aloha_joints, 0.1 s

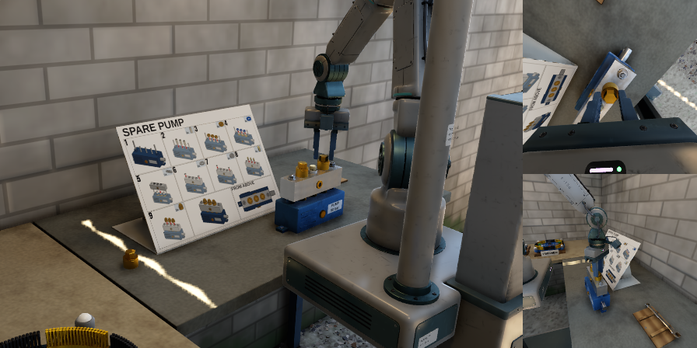R joints 45 16 29 125 -12 41 -144, 426 -131 172, 0 0 -100, -70 -72 0, 28. Torso joints 578. Base. Camera -537 845 587, 74 -59 -33, -61 -79 4
[0.792, 0.285, 0.506, 2.180, -0.205, 0.722, -2.516, 0.26, 0.578, 0.000, 0.000, 0.000]

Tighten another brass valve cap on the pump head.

[0.857, 0.292, 0.581, 2.185, -0.244, 0.717, -2.854, 0.26, 0.578, 0.000, 0.000, 0.000]
